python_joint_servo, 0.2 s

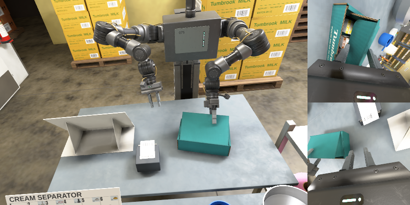R joints 119 41 -123 122 -53 -12 -8, 548 -247 1002, 43 15 -89, -6 -98 -19, 30. L joints 100 4 -122 102 -59 -37 93, 605 59 906, 65 -4 -76, 76 -5 65, 54. Torso joints 727. Base. Camera 1363 -186 1685, -77 -7 -63, -1 100 -9
right.servo_j([2.071, 0.719, -2.153, 2.121, -0.925, -0.203, -0.133])
right.gripper.move(0.030)
left.servo_j([1.753, 0.078, -2.132, 1.788, -1.038, -0.640, 1.627])
left.gripper.move(0.054)
torso.move(0.727)
base.move(0.000, 0.000, 0.000)

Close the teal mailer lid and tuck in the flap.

left.servo_j([1.749, 0.072, -2.132, 1.785, -1.041, -0.636, 1.629])
left.gripper.move(0.053)
